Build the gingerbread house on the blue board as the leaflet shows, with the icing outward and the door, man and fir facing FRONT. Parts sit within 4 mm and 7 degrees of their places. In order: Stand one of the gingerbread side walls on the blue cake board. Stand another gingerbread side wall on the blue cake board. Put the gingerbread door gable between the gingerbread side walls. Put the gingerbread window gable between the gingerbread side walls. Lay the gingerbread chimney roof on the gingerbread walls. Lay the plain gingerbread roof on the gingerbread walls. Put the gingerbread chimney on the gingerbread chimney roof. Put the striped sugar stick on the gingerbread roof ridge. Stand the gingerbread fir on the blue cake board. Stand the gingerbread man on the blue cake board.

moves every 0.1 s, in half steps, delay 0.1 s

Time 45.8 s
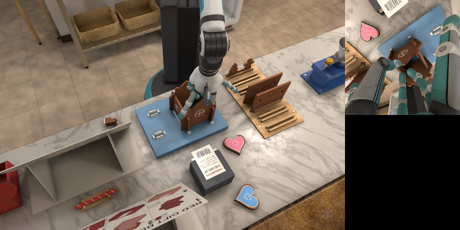C556 R525682390497600504450495586022t500481647i611464631m511516646r489515647l388464629e522571477

R553488518501428496500
R557494519501424496500
R560496518501424496500
R563502521504422495500
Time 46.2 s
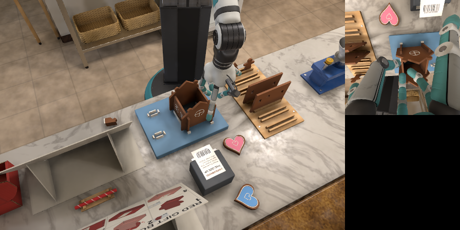C556 R536679393497600504413496549024t500480647i611464631m512516646r488516647l388464629e527567480

R567504522504422495500
R570508522501424496500
R572510523501424496500
R571512525501422496500
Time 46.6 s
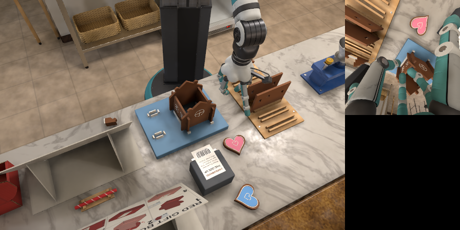C556 R552680397497600504400498492024t500480647i611464631m512516646r488516647l388464629e534566481

R569512523501422496500
R569514523501424496500
R567516522501424496500
R565518522501424496500
